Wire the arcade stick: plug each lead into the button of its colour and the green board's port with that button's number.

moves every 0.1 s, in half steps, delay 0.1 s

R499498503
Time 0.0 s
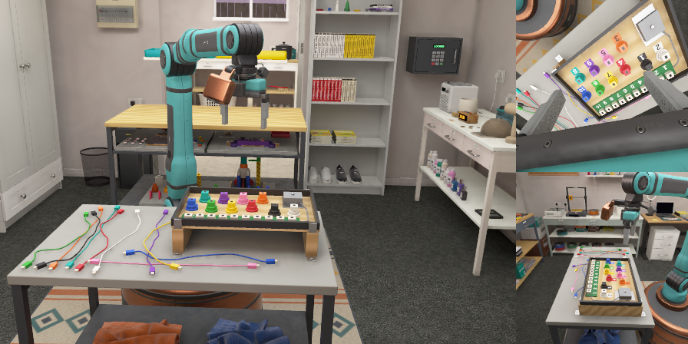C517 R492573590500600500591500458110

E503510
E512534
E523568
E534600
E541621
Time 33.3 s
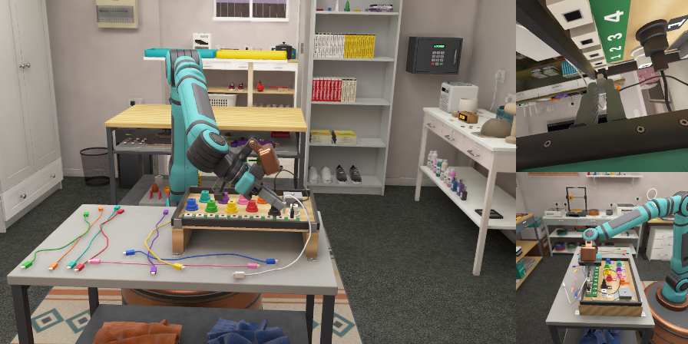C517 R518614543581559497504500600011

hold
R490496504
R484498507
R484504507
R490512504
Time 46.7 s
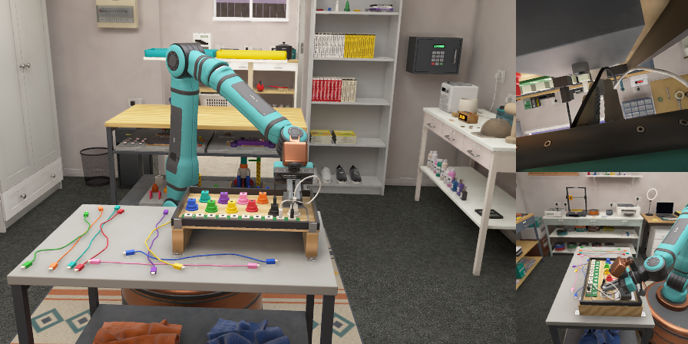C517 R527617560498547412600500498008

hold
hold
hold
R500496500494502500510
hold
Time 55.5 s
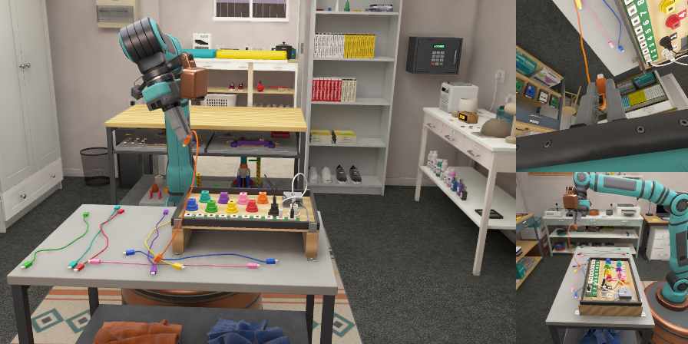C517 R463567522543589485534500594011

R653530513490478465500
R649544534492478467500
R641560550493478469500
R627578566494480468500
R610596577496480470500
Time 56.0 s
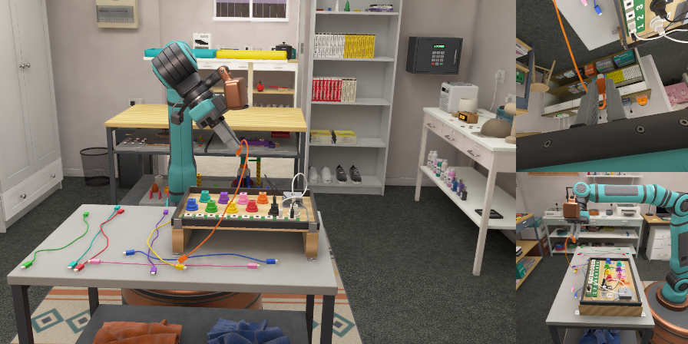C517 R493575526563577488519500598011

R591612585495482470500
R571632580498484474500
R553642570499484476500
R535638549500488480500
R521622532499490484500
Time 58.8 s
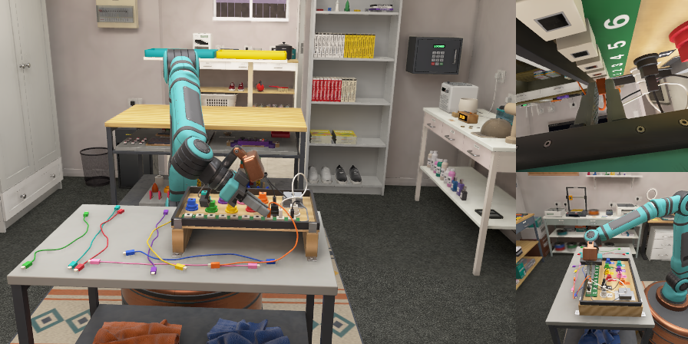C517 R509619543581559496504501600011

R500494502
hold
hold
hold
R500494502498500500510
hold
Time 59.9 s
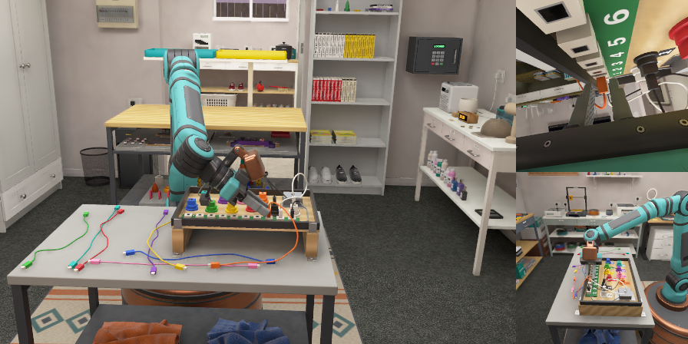C517 R509618543580560497504500600021

R470420495501496518500
R461412483501492534500
R453412467500490554500
R445430451499486570500
R442456436498484580500
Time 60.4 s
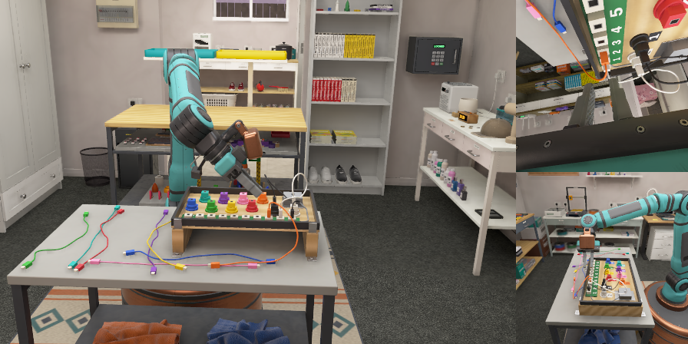C517 R502604540567574500499500600021

R439484429496484584500
R437506427492484584500
R437520430490484586500
R434530434488482585500
R436542439487482583500
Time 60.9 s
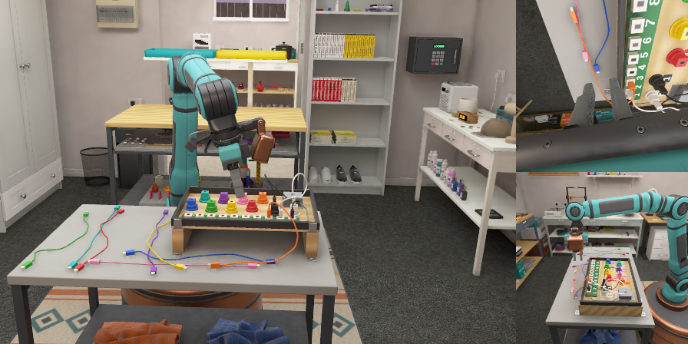C517 R490602526517598502488500599021

R441556446486484577500
R452564456487486567500
R463568469488488555500
R477562481492490541500
R488552491495494525500
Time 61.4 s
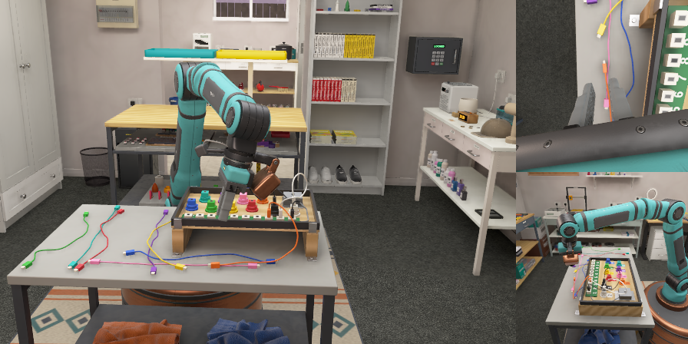C517 R480614516471596493478500598021

R494532499
R498518501
hold
hold
hold
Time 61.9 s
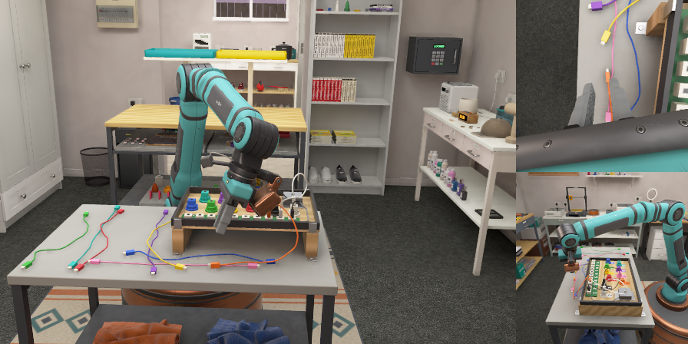C517 R479620516464593491476500597021

hold
R497508503498508510497
R493522504495516519500
R490540506495526530500
R490554508495532536500
R490566509496532534500
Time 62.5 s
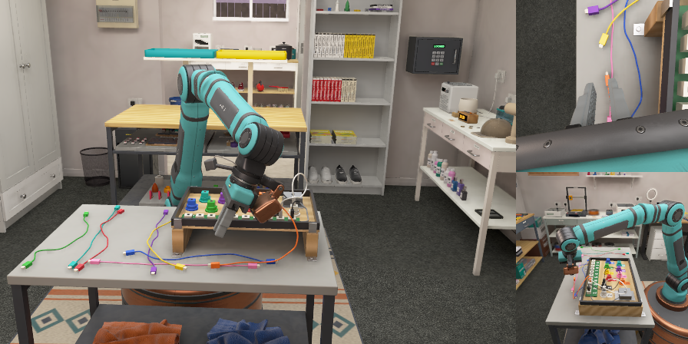C517 R479623516456590492483500599018

R491572507496526530500
R494572506498518520500
R496566504
R498552504
R498534504
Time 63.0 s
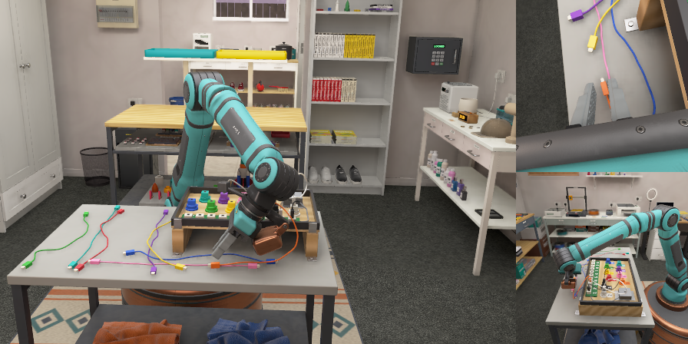C517 R477637517440580500499500600018

R500518502
R500506502500500500481
hold
hold
hold
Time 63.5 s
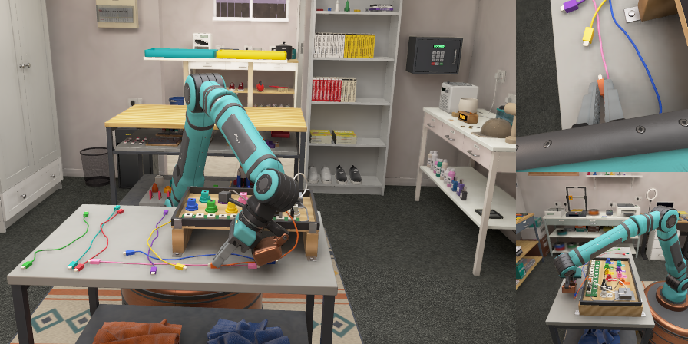C517 R477642517440580500500500600008

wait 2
R502478506500502500500
R506454508500506500500
R512426512500518500500
R516406516500530500500
R525388521500548500500
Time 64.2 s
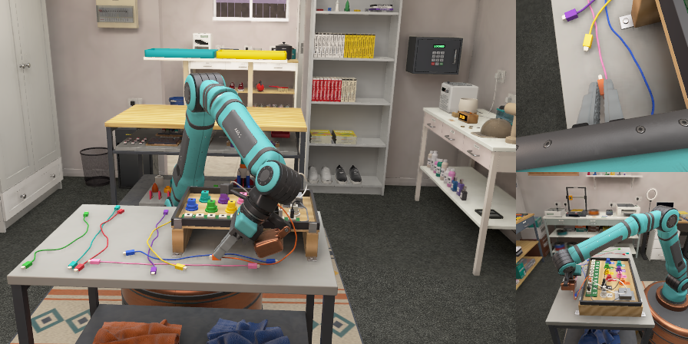C517 R478635518440580503505500600008

R532378528500560500500
R539378533500570498500
R543384537499574494500
R549396541492576484500
R553408544485574476500
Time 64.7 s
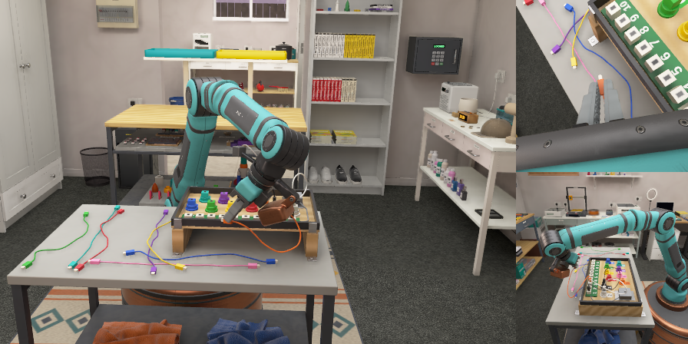C517 R485613523448581526545500589008

R559422551481574474500
R568432557478576476500
R575444562476576479500
R578454566472574480500
R575462571463568480500
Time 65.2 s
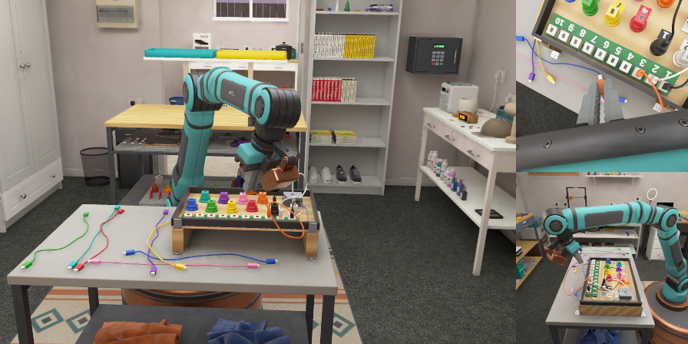C517 R498599533477592533583501556008

R568466573454564479500
R560468579445560480500
R551470586439556481500
R536472593433550487500
R523472600431544490500
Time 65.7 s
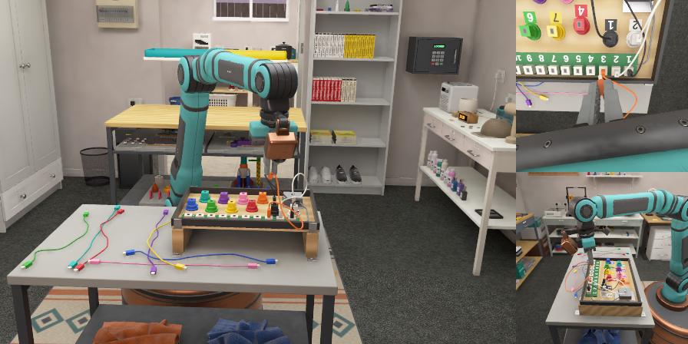C517 R511593547498600506599501516008

R505474607426534495500
R487478613422522497500
R473494616420512499500
R466516617422504500500
R468554603424500501500
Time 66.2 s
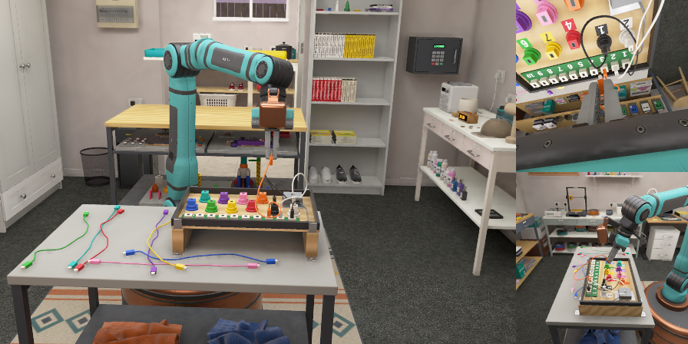C517 R510590568497590457600501496008

R472588585428498501500
R483604559440498501500
R490602537456498500500
R497580520474498501500
R498556510486500501500
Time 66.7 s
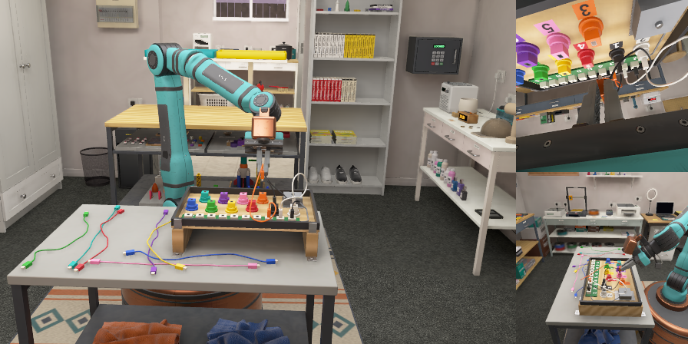C517 R506607581497564423600500496008

R498532506
hold
hold
hold
hold
hold
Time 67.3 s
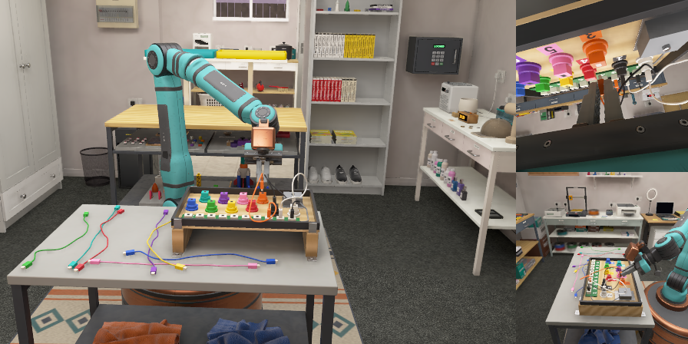C517 R506613582497561421600500496008

hold
R503496514
R505498524
R505504524
R503510516
R500516508
R500516504
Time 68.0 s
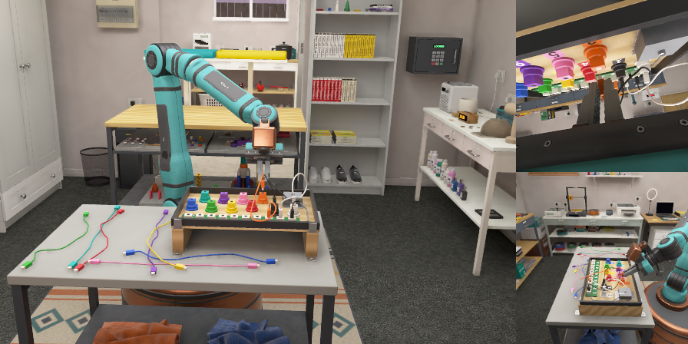C517 R506613585497561421600500496008

R500518502
R500518500
R500520498502500500500
R500524498
R500522496
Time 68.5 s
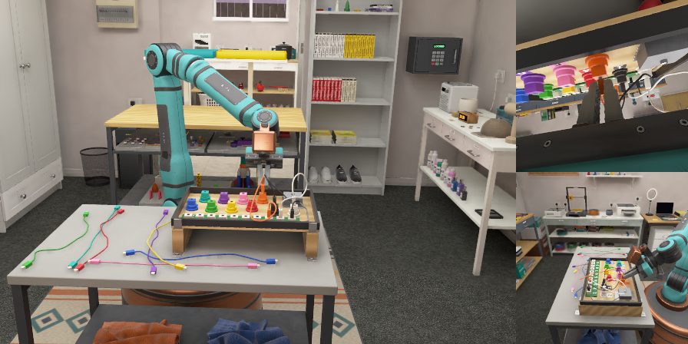C517 R506616585497560420600500496008

hold
R500508500
R500498502
R500496502
R500496502502500500500
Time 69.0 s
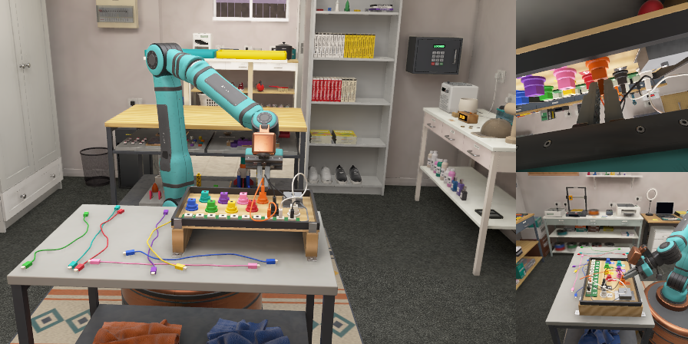C517 R506617585497560420600500496008

hold
hold
hold
hold
R500496502500500500510
hold
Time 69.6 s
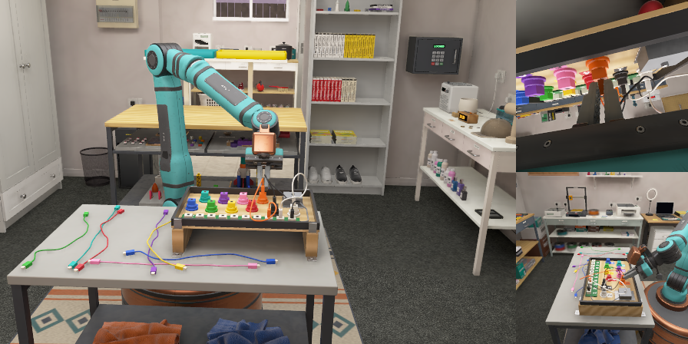C517 R506617585497561421600500496008

hold
hold
R498486506
R500466510
R503438514
R509412514
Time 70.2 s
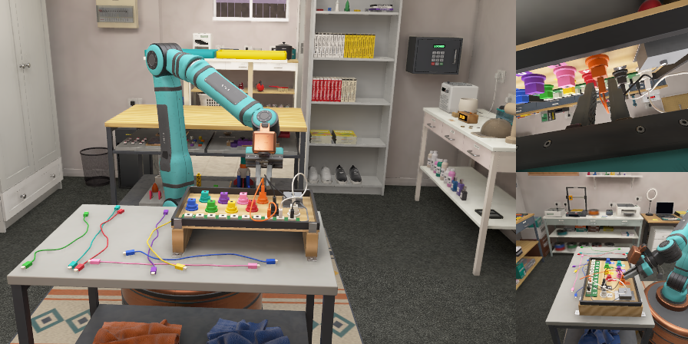C517 R506616585497561421600500496018

R526406491498500500500
R552420452
R574448415
R589480394498500500500
R586506400
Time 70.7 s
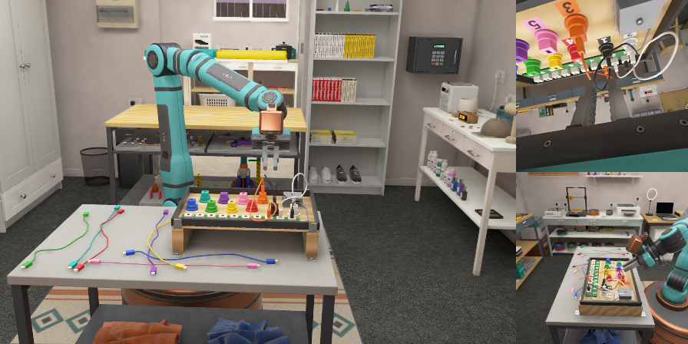C517 R513600581497561421600500496018

R572524419
R552532446
R531532469
R515524487
R506514496
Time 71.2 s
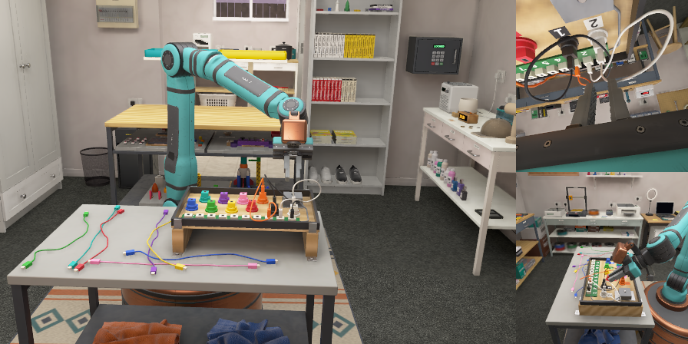C517 R526604565496561421600500496018

hold
hold
hold
hold
R498502500
R498508496
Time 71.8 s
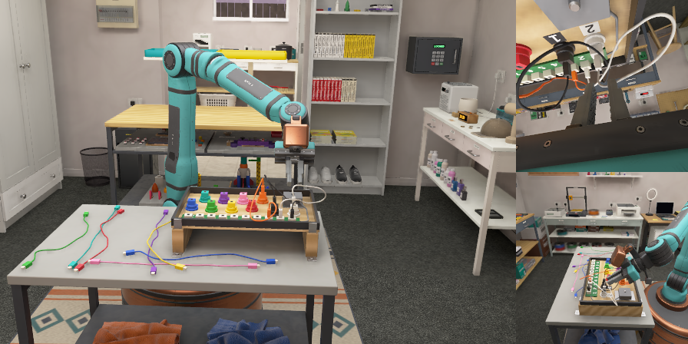C517 R527607564497560420600500496018

R498518492
R499524488
R499530488
R499532488
R498532490
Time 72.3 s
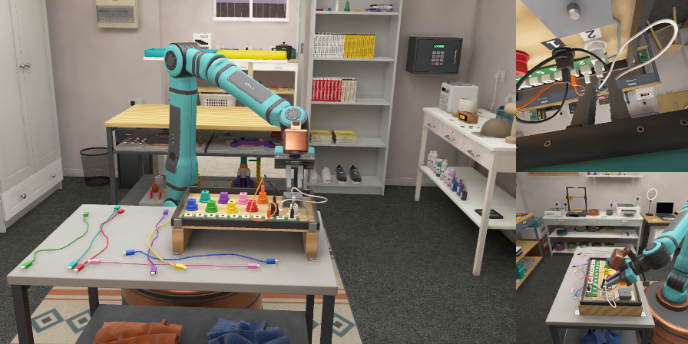C517 R527610562497560420600500496018

R498528494
R498522496
R498514500
hold
hold
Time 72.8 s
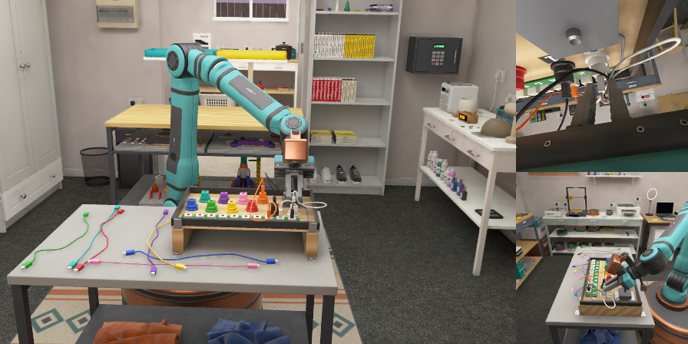C517 R527616561497560420600500496018

hold
R500498502500500500482
hold
hold
hold
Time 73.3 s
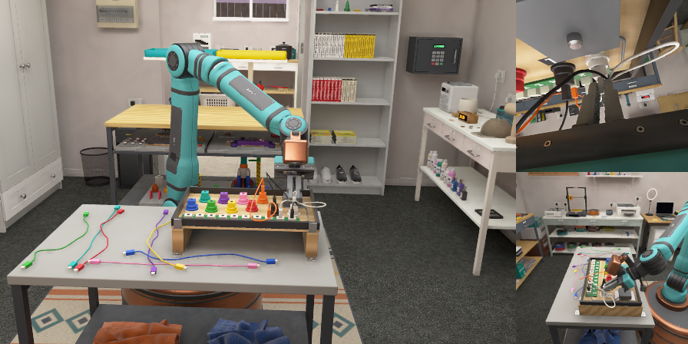C517 R527616561497560420600500496008

hold
hold
R498504500
R498510498
R498516498502500500500
R500522496
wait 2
R498510500
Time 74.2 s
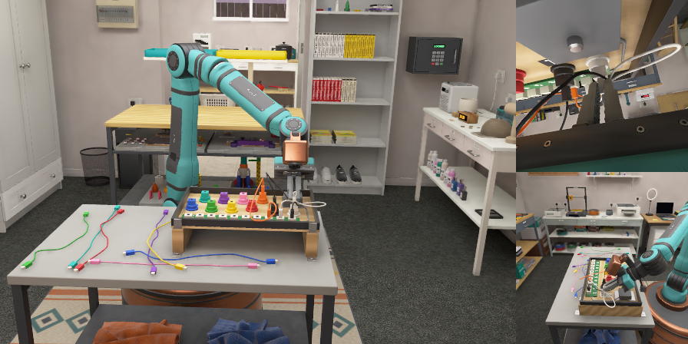C517 R527617561497560420600500496008

R498500502502500500500
R498498502
hold
hold
R498506500
R498512498502500500500
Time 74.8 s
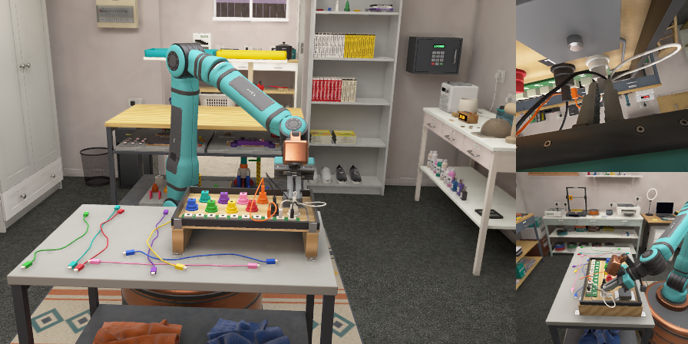C517 R527617561497560420600500496008

R498518498
R498522496
R498524496504500500500
R498522496
R498516498504500500500
R498506500
R498498502502500500500
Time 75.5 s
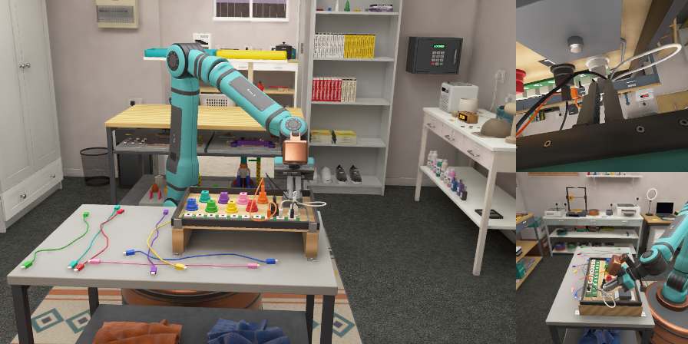C517 R527617561497559420600500497008

R498492502
R498490502
hold
hold
hold
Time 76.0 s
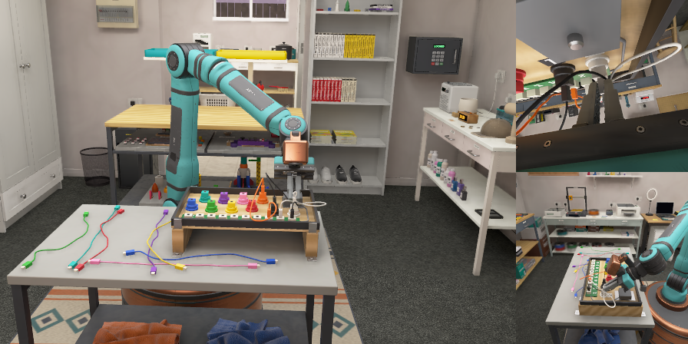C517 R527617560497561421600500497008

R498490502498502500513
hold
hold
R500498502498500500500
R498488506
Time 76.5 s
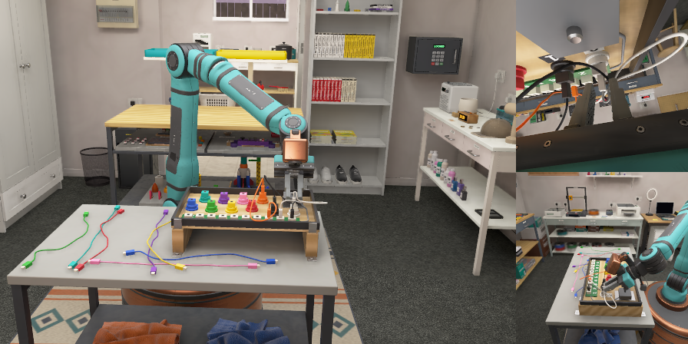C517 R527616560497561421600500496021

R495468514
R483444523502500500500
R465424532508500500500
R432418539516502499500
R396422545526504499500
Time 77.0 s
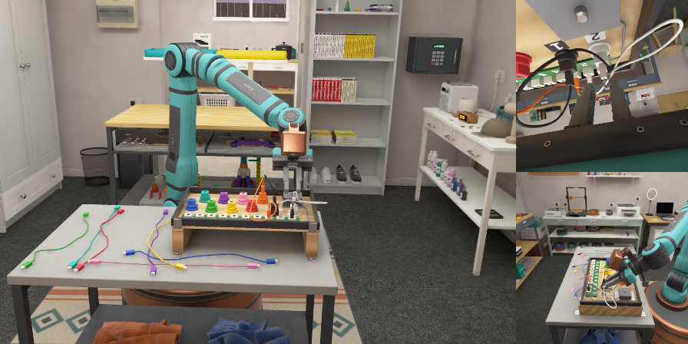C517 R525610563497561421600500496021

R364438546536506498500
R346458544544506498500
R340478540550506497500
R338492538554508494500
R336500537556508494500
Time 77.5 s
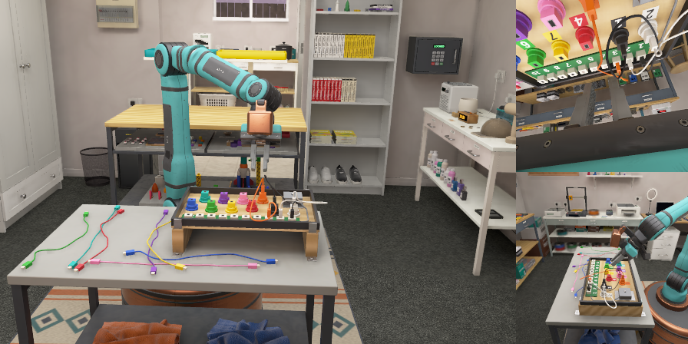C517 R500599571495578437600500492021

R337506537560508493500
R337510539560508494500
R339512538562510493500
R339516538564510492500
R340520540563510491500
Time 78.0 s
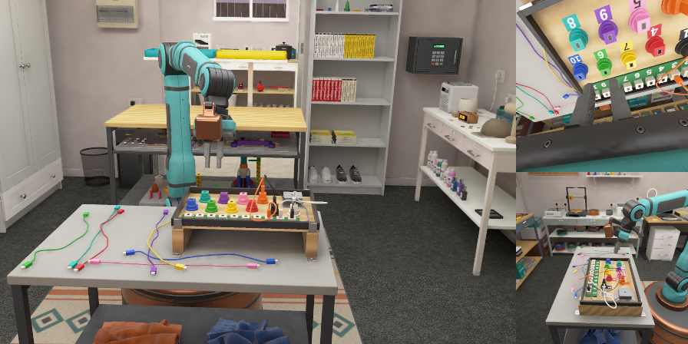C517 R468600577497596472599499487021

R340524540563510491500
R341526542561510490500
R341530542561508489500
R339534543559508491500
R337542543557508490500
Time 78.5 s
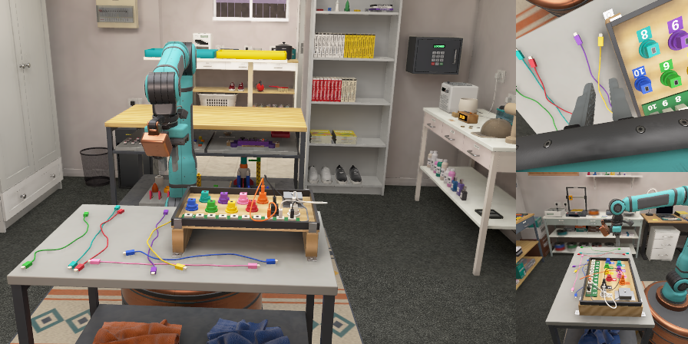C517 R437605585504599513598499480021

R340550544555508490500
R348562542551508491500
R361574539545506491500
R386580532537504493500
R416582526528504495500
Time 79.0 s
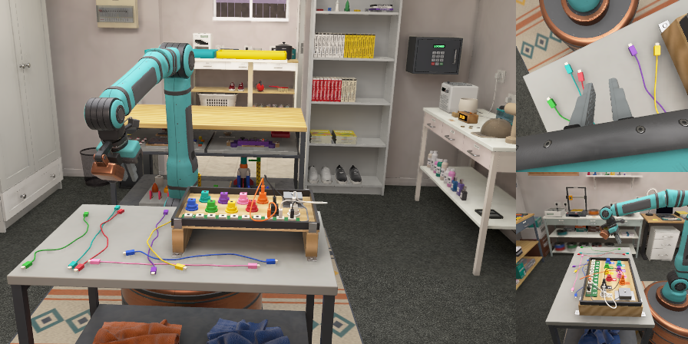C517 R407615592513588546597499475021

R446574516520502497500
R470558510
R487538506
R495520504502500501500
hold
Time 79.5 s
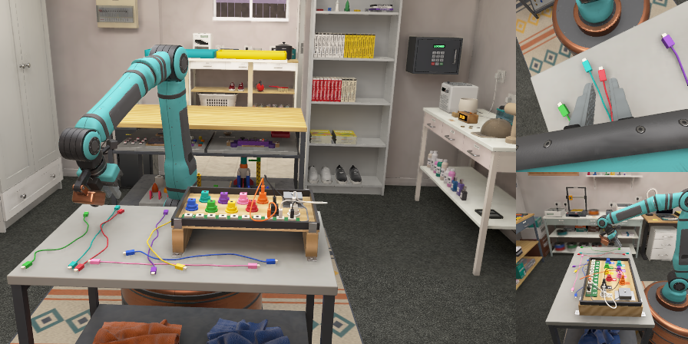C517 R396629596517580558596499473021

hold
hold
hold
R503506512
R508516523
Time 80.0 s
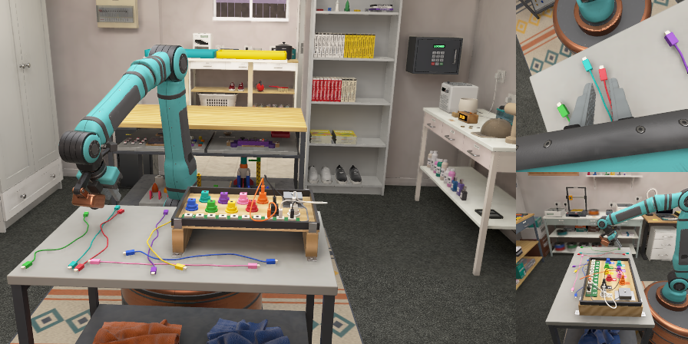C517 R396630596516580558596500473021

R512532536
R514542542500498500500
R512548534
R508550521
R503542510
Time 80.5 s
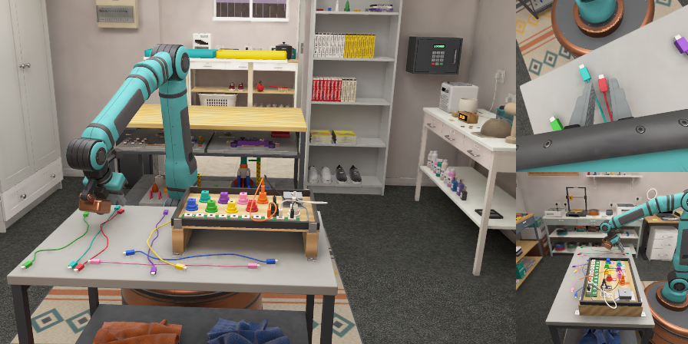C517 R398637602516580558597500474021

R501532504
hold
hold
hold
hold
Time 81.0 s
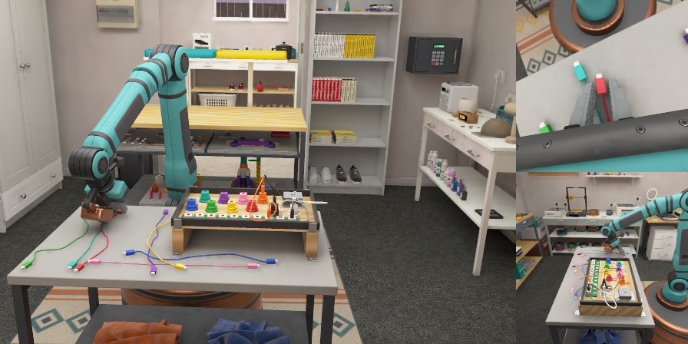C517 R398642602516580558597500474021

R501498502500500500479
hold
hold
hold
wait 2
R500478500498498501500
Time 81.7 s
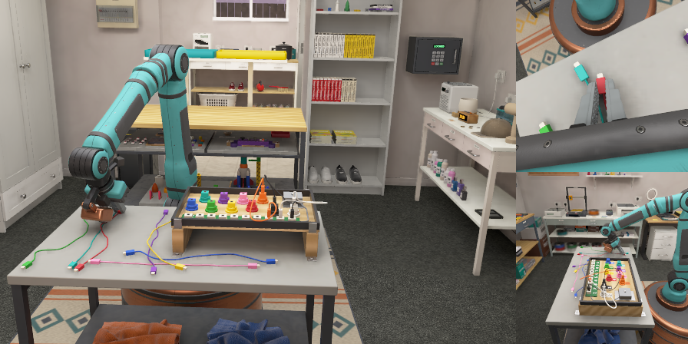C517 R398642603516580558597500474011

R502454499496498501500
R504422493492492502500
R509400487488488503500
R516378473485480504500
R523360460478476503500
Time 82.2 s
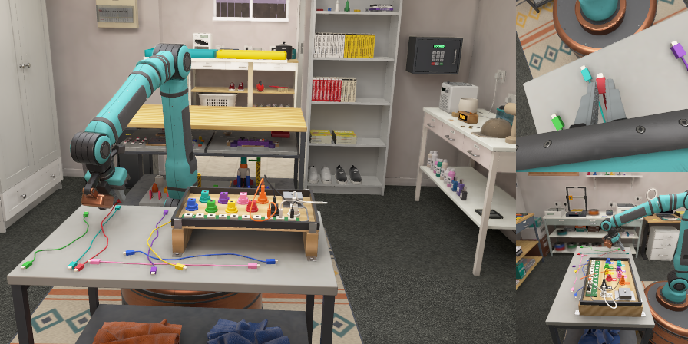C517 R399631601512582555598500478011

R531354442474470503500
R539356430470468503500
R544364422468464502500
R547372416468462501500
R551380410466462497500
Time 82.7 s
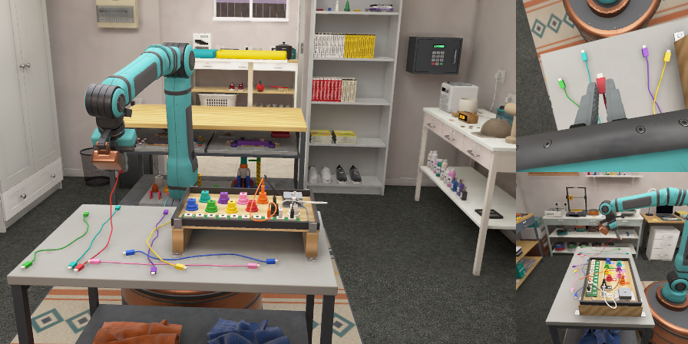C517 R405604588500591541600500499011

R552386407466462495500
R555396404464460493500
R558404404465460492500
R560414403463460489500
R562420402464460487500
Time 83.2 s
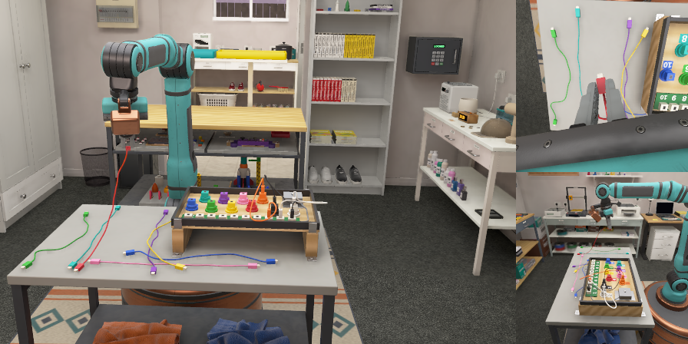C517 R415584572495598520597500523011

R565430400464460487500
R568440399465458485500
R571452398467458482500
R576460399468460480500
R585470403469460478500
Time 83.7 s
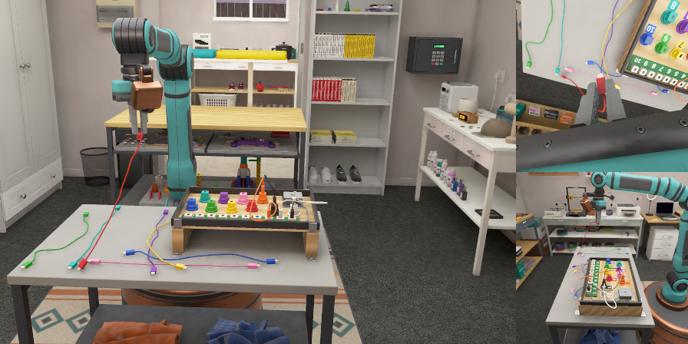C517 R429570550503600495586500552011

R596478409469460478500
R608486422471458475500
R620492434473458473500
R628500451473458470500
R637504466475458469500
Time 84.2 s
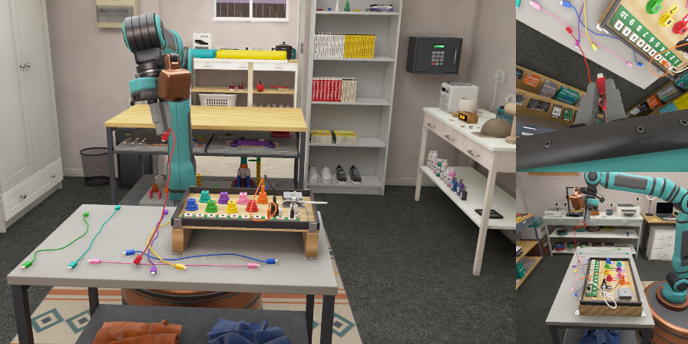C517 R449567533522595480568500573011

R643510481477458467500
R649516493479458466500
R653526504481458465500
R653532513483458464500
R650548522486458465500
